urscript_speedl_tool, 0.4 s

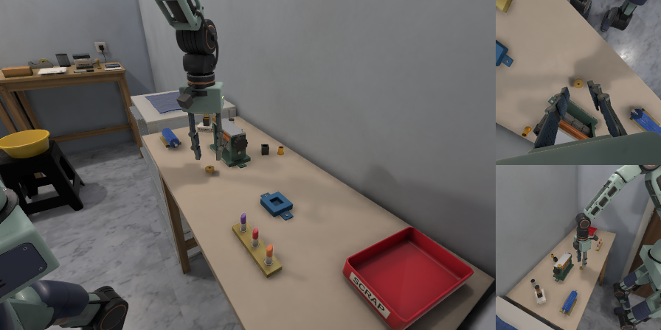R -106 319 568, 1 100 0, -100 1 4, 45. Base. Camera 388, 1 54 84, 100 -1 0

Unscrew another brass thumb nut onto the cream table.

speedl(in_tool([-0.039, 0.002, -0.164, 0.00, 0.01, 1.59]), a=5)
rq_move(172)
set_base([0.000, 0.000, 0.000])
